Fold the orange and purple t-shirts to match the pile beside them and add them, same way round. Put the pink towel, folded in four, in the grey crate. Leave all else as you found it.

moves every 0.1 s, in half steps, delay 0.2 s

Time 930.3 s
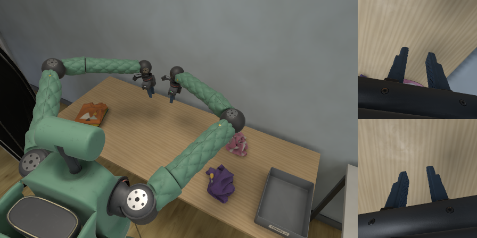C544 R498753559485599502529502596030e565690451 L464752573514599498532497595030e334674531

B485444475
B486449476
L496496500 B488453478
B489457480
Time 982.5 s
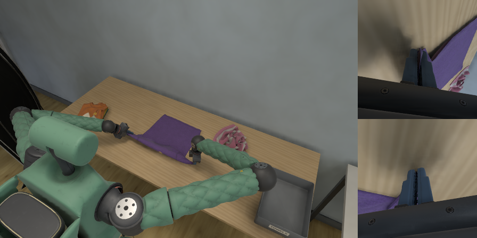C544 R531824487495600503502503400004e589708389 L421821549559572536562431538003e269745513

hold
R501496498 L499496497
hold
hold
R502498497
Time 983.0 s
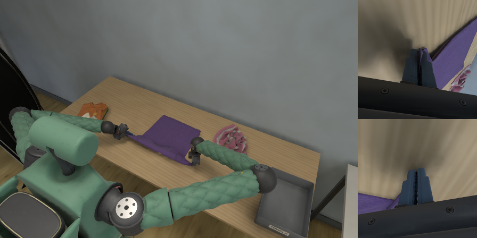C544 R530825486495600503502503400004e589710388 L420822548559572535562431537003e268745512

L500496496
hold
R501498498
hold
hold
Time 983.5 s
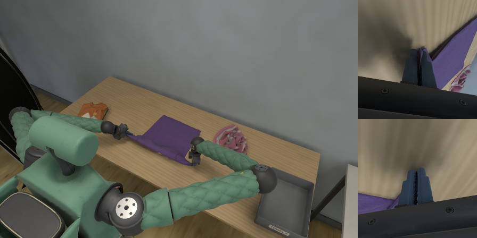C544 R530825486495600503502503400004e589710387 L420822547559572535562431537003e268745512

R501500498500500500508 L501498498503500499509
hold
L499496497500500500500
L499496497
R499496497500500500512 L501496498500500500512
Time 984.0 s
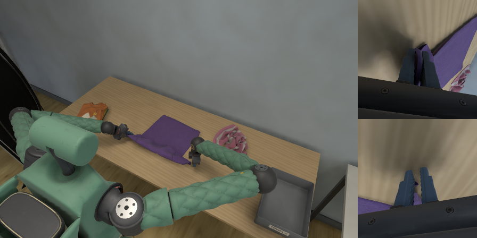C544 R531825486495600503502503400012e589710388 L421822547560572536562430537012e268746512

L501498498
hold
hold
hold
hold
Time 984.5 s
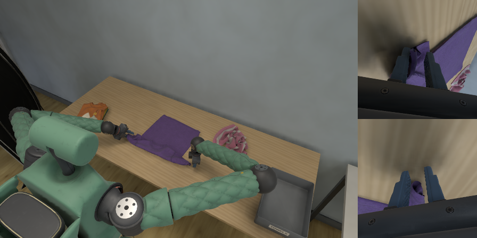C544 R530825486495600503502503400024e589710388 L420822547560572536562431537024e268745512

R502490497 L495490492
R502476497 L487480487
R502456497 L475466483
R503440495 L467456478
R498442496500492500503e499476497 L474454477495498504503
R492456502502478501500e496480511 L491460483488494509500
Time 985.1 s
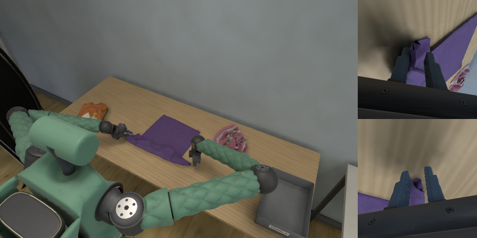C544 R531820486495600503502503400024e590708386 L418819546559572536562431537024e265743510

R487474506502468501506 L506466490483492513505
R488482509502464501500 L512472491481492516500
R488482509503464499500 L513472489481492516500
R485480505503464499500 L513470489483492516500
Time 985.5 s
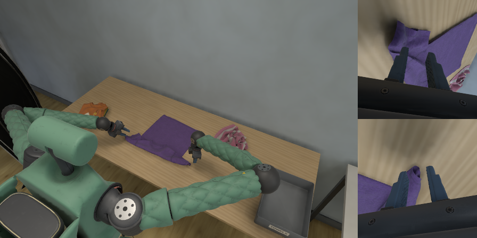C544 R529811486494600503515504401030e590704385 L415810542554577532564437544029e263738510

R484480504504464500504 L512474488485492514504
R482482506503462502500 L513478487486492512500
R483486509503464502500e493496524 L513482489484492511500
R483490509504464500500 L512490491485494510500
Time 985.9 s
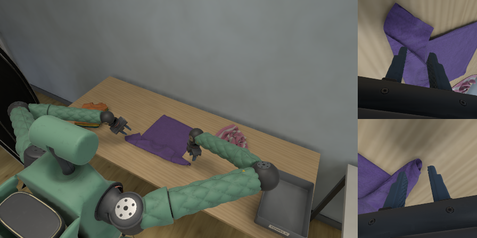C544 R526808489494600503540506409034e589703386 L417806541544587525567451555033e269737515

R483490509504464500500 L514494492488494509500
R481490507504464500500 L514494492489492507500
R483492509504464500503 L515494490489492507503e540500527
R483494509504464500500 L514494492488494509500
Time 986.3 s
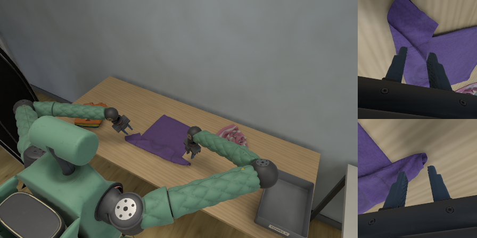C544 R523806491492600504563508423034e588702389 L420804539536592517567462563033e275737520

R482494510504464500500e491500527 L516494493488494509503
R481492512504464500500 L519494493489494507500
R481492512504464500500 L518496494489494507500
R483492513504464500500 L518494494490494505500
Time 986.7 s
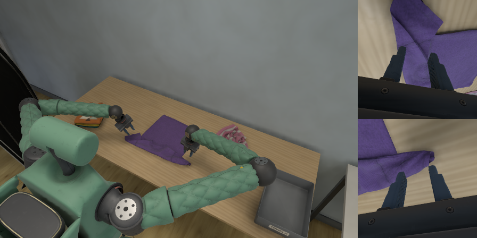C544 R519805493491599505581510442037e587702392 L423803538530595511566471569037e281737524

R483494513505464499500 L516496496491494506500
R482492515505464499500 L519496495491494506500
R479492515506464501503 L519496495490494508503
R481494516506464501500e490504529 L518496497491494506500
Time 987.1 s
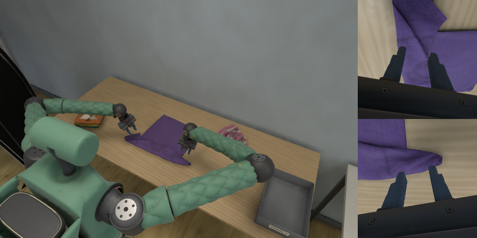C544 R515804497490599505593512466037e586702395 L427803537525597505564480574037e287738528

R482496515505464499500 L520496498492494505500
R481494516505464499500 L520496498492494505500
R481494516507464500500 L520496498492494505500
R481496516506464501500 L522496499494494506500
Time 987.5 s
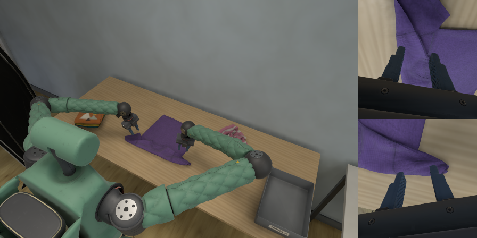C544 R511803500488599506599512492040e584701400 L431803537521598499561488578040e293739531

R480496518506464501500 L523496500494494506500e539500517
R480496518507466500500 L524496498495496504500
R480496518507466500500 L521496501496496502500
R483498513505472499500 L517500499496496502500
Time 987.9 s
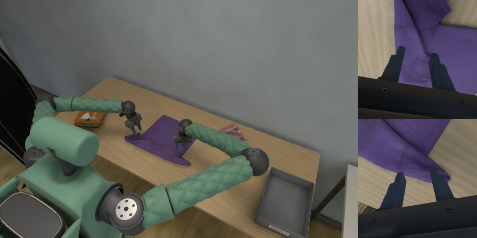C544 R507803504486599507598512518040e583703404 L435802537517598495558494581040e300739534

R486496512505478499500 L514496499
R490496508503482499500 L510496499497498501500
R492498505502488501500 L508496498
L504498498
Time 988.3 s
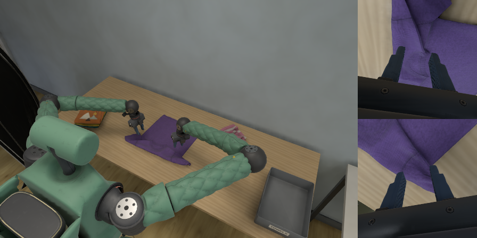C544 R504802508485599508592510539040e581703408 L439802538515599493556497583040e305739535

hold
hold
hold
R497500501499496497500 L500500496501494503500
